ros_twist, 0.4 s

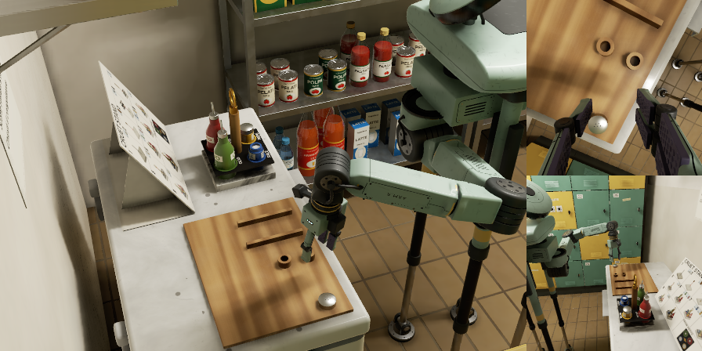R 596 210 120, 6 -14 -99, -90 -43 1, 54. Camera 982 1162 1181, -21 -74 -64, -95 31 -4

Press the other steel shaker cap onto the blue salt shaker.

twist: {linear: {x: -0.003, y: 0.161, z: -0.096}, angular: {x: 0.02, y: 0.01, z: -0.37}}
gripper: {position: 0.054}
